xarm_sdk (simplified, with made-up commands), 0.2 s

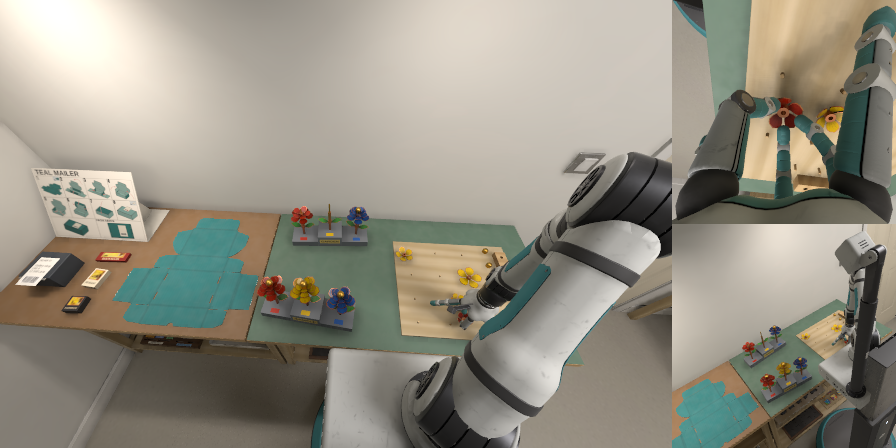R 351 -225 48, 0 0 -100, 77 -63 0, 28, tips 0 -21 146, 106 -35 135, 13 18 147, -14 18 146, -101 -33 138. Base. Camera 19 190 895, 64 4 -76, 7 -100 0
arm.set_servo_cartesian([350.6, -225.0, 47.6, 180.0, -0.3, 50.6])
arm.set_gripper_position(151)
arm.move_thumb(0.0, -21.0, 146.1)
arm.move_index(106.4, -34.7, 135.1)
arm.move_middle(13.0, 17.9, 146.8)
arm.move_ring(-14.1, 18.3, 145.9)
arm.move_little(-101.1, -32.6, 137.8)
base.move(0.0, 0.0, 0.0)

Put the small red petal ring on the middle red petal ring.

arm.set_servo_cartesian([361.4, -205.7, 77.2, 180.0, -0.2, 49.1])
arm.set_gripper_position(72)
arm.move_thumb(0.0, -18.8, 145.0)
arm.move_index(106.6, -34.9, 134.6)
arm.move_middle(10.5, 15.0, 145.0)
arm.move_ring(-12.2, 16.6, 145.4)
arm.move_little(-101.3, -32.5, 137.7)
